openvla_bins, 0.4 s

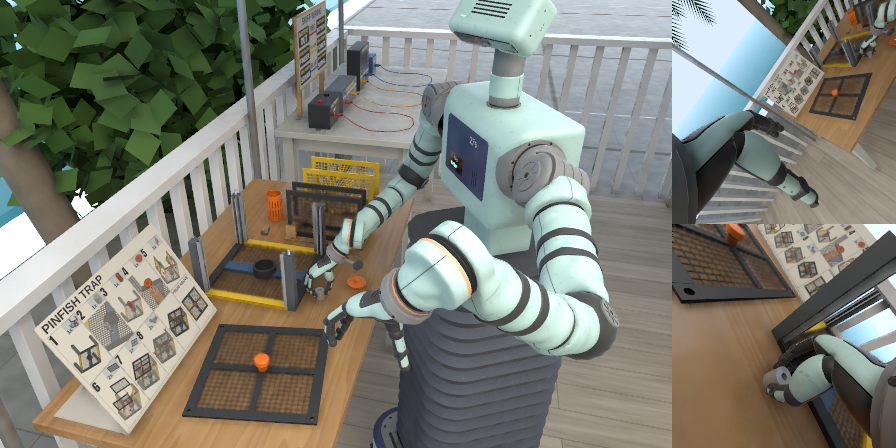R -44 193 1541, 2 86 52, -99 10 -13, 18, tips 13 24 104, 20 54 105, 5 55 105. L 43 162 706, 2 86 52, 85 26 -45, 81, tips 13 10 103, 18 -89 104, 3 -90 105. Base. Camera 972, -2 -86 -52

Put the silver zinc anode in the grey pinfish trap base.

128 124 125 128 128 128 11 127 124 129 128 129 129 128 128 128 128 128 128 128 128 128 255 128 128 128 128 128 128 128 128 128 128 128 128
